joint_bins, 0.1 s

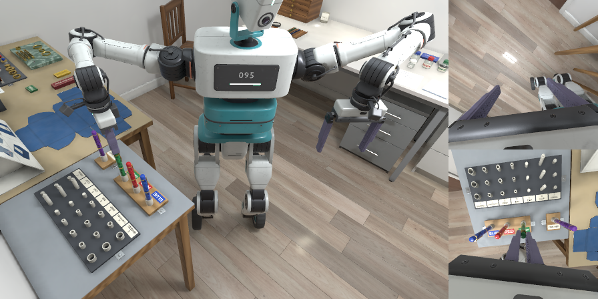R joints 69 107 -58 130 -78 95 -95, 264 -432 181, 0 0 -100, -87 -50 0, 15. L joints -17 119 34 127 121 -84 48, 328 295 242, 0 0 -100, 0 -100 0, 128. Torso joints 347. Base. Camera 919 -120 831, -70 6 -71, 4 100 4

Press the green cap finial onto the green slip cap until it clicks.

128 128 128 128 128 128 128 0 128 128 128 128 128 128 128 255 128 128 128 128
